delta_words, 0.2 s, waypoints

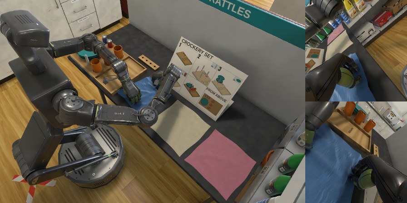R 27 939 774, -1 100 0, -64 -1 77, 9, tips 16 36 123, 21 59 124, 4 60 124, -13 57 122, -28 59 109. L -127 939 655, 0 100 0, -66 0 75, 14, tips 15 -33 124, 20 -62 125, 4 -63 125, -12 -62 122, -27 -64 109. Base. Camera 1753, 0 82 57, 100 0 0

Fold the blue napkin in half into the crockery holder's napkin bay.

R right 0 open 1t500499500i500500500m500500500r500499500l500499500 L right 0 tipaway 0 open 5t499503501i501498501m500499500r500498500l500498500 B500500500
